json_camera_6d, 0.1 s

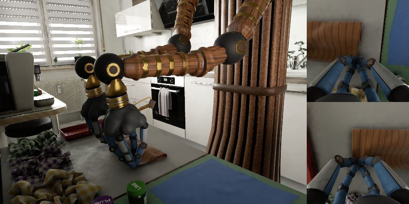R -177 142 818, 19 93 31, -13 34 -93, 9, tips 0 -15 177, 13 0 176, -1 14 175, -8 0 173. L -61 176 637, 19 93 31, 97 -14 -18, 1, tips 0 8 181, 11 0 179, 1 -13 179, -8 -3 183. Base. Camera 1100, -5 -97 -22
{"right": {"position": [-0.177, 0.142, 0.818], "rotation": [0.972, -0.138, -0.190, -0.135, 0.336, -0.932], "gripper": 0.009, "thumb": [0.000, -0.015, 0.177], "index": [0.013, 0.000, 0.176], "middle": [-0.001, 0.014, 0.175], "ring": [-0.008, 0.000, 0.173]}, "left": {"position": [-0.061, 0.176, 0.637], "rotation": [0.128, -0.334, 0.934, 0.973, -0.138, -0.183], "gripper": 0.001, "thumb": [0.000, 0.008, 0.181], "index": [0.011, 0.000, 0.179], "middle": [0.001, -0.013, 0.179], "ring": [-0.008, -0.003, 0.183]}, "base": [0.000, 0.000, 0.000]}

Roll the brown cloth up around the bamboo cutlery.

{"right": {"position": [-0.179, 0.147, 0.817], "rotation": [0.971, -0.145, -0.191, -0.133, 0.340, -0.931], "gripper": 0.000, "thumb": [0.000, -0.007, 0.172], "index": [0.000, 0.000, 0.169], "middle": [0.000, 0.004, 0.169], "ring": [-0.002, 0.000, 0.170]}, "left": {"position": [-0.064, 0.181, 0.635], "rotation": [0.128, -0.334, 0.934, 0.974, -0.138, -0.183], "gripper": 0.000, "thumb": [0.000, -0.009, 0.171], "index": [-0.007, 0.000, 0.168], "middle": [0.000, 0.006, 0.168], "ring": [0.019, 0.000, 0.168]}, "base": [0.000, 0.000, 0.000]}
